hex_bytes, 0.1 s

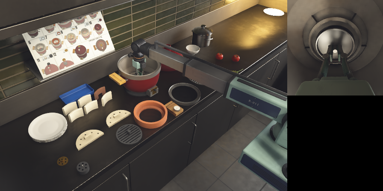R -28 951 1291, 1 100 -1, 75 0 66, 13. Base. Camera 1028, 0 65 76, 100 0 0

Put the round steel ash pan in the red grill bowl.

8077FE81E800800800FFF800800800
